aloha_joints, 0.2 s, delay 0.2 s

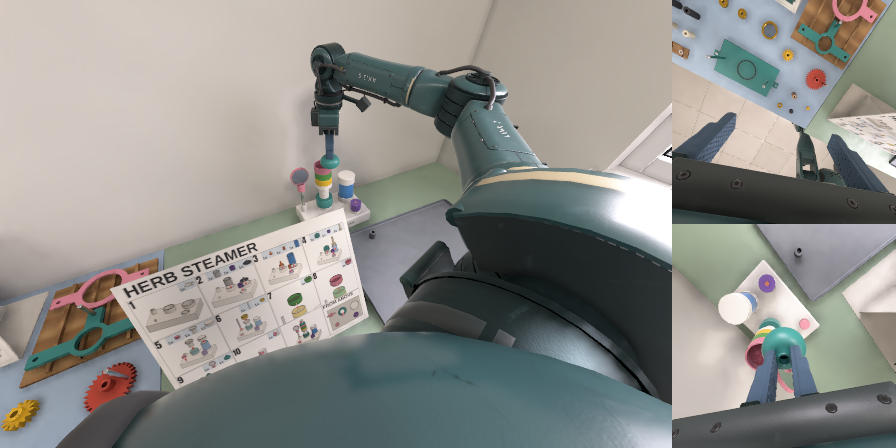R joints 97 58 -92 70 -88 95 -34, 526 -438 281, 1 1 -100, -72 69 0, 17. L joints -25 130 37 88 125 -95 21, 437 367 447, 0 0 -100, 0 -100 0, 110. Torso joints 461. Base. Head -43 46. Camera 88 -55 590, 51 -48 -72, -68 -73 0
[-0.443, 2.267, 0.640, 1.539, 2.188, -1.659, 0.370, 1.00, 1.700, 1.016, -1.600, 1.224, -1.530, 1.662, -0.601, 0.15, 0.461, 0.000, 0.000, 0.000, -0.749, 0.798]

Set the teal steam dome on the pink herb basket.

[-0.443, 2.267, 0.640, 1.540, 2.188, -1.659, 0.370, 1.00, 1.679, 0.838, -1.597, 0.892, -1.549, 1.647, -0.801, 0.12, 0.461, 0.000, 0.000, 0.000, -0.749, 0.798]
